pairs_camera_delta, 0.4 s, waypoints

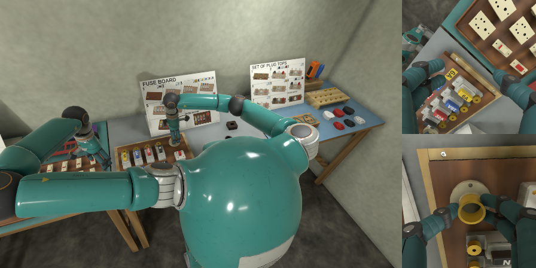R -140 20 1063, -4 71 71, 37 67 -65, 23, tips 0 -19 145, 12 22 146, -12 21 146. L -406 109 810, -7 69 73, -88 -39 28, 61, tips 0 40 145, 12 -39 146, -12 -38 146. Base. Camera 856, 6 -69 -72

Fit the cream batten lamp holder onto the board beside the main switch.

R: position x=+1 y=+11 z=+12 rotation rx=+0.0 ry=+0.3 rz=-0.2 grip=-15 thumb thumb_x=+0 thumb_y=+20 thumb_z=-8 index index_x=+0 index_y=-15 index_z=-5 middle middle_x=+0 middle_y=-15 middle_z=-5 | L: position x=+0 y=-1 z=+0 grip=+1 thumb thumb_x=+0 thumb_y=+1 thumb_z=+0 index index_x=+0 index_y=+0 index_z=+0 middle middle_x=+0 middle_y=+0 middle_z=+0 | base forward=+0 left=+0 turn_left=+0.0
